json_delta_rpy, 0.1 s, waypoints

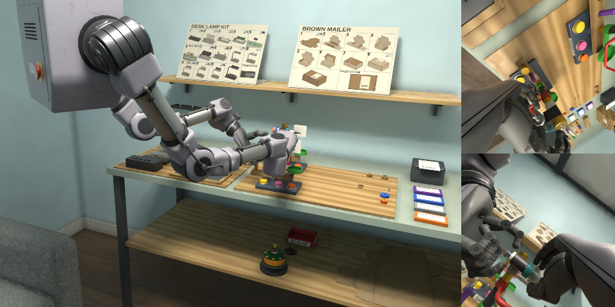R 712 -44 964, 73 47 -50, 39 31 87, 32, tips 15 23 124, 23 71 125, 5 70 125, -11 40 66, -27 38 59. L 686 5 957, 57 -82 4, -3 4 100, 18, tips 16 -23 109, 23 -69 110, 5 -43 74, -11 -40 66, -27 -37 59. Base. Camera -289 -1043 1377, 57 76 -30, 80 -60 2

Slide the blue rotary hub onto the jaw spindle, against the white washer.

{"right": {"position": {"x": -26.4, "y": -23.1, "z": 10.4}, "rotation": {"roll": -0.3, "pitch": 0.2, "yaw": 0.0}, "thumb": {"thumb_x": -0.2, "thumb_y": -0.3, "thumb_z": 0.0}, "index": {"index_x": 0.0, "index_y": 0.1, "index_z": -0.2}, "middle": {"middle_x": 0.0, "middle_y": -0.7, "middle_z": -0.3}, "ring": {"ring_x": 0.0, "ring_y": 0.0, "ring_z": 0.4}, "little": {"little_x": -0.1, "little_y": 0.0, "little_z": 0.1}}, "left": {"position": {"x": -14.5, "y": 26.8, "z": 1.3}, "rotation": {"roll": 3.5, "pitch": -3.4, "yaw": -4.7}, "grip": 0.20, "thumb": {"thumb_x": 0.0, "thumb_y": -0.1, "thumb_z": 0.0}, "index": {"index_x": 0.2, "index_y": 0.0, "index_z": 0.0}, "middle": {"middle_x": 0.0, "middle_y": -0.1, "middle_z": -0.4}, "ring": {"ring_x": -0.1, "ring_y": -0.1, "ring_z": -0.1}, "little": {"little_x": -0.1, "little_y": -0.1, "little_z": -0.2}}, "base": {"forward": -0.6, "left": 0.5, "turn_left": 0.0}}
